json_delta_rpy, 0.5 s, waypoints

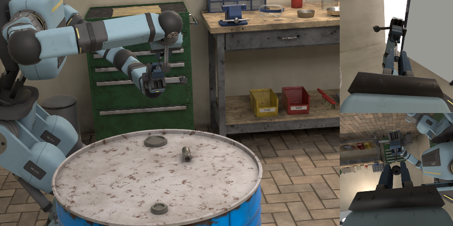R 520 -473 1154, -13 76 -64, -98 -17 0, 21. L 505 -375 1073, 13 -76 64, -11 63 77, 14. Camera 490 -2130 1559, 2 94 -35, 100 -5 -6

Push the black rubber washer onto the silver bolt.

{"right": {"position": {"x": -1.1, "y": 11.2, "z": -9.5}, "rotation": {"roll": 0.1, "pitch": -0.1, "yaw": -0.1}, "grip": 0.00}, "left": {"position": {"x": -0.1, "y": 0.0, "z": 0.1}, "grip": 0.00}}
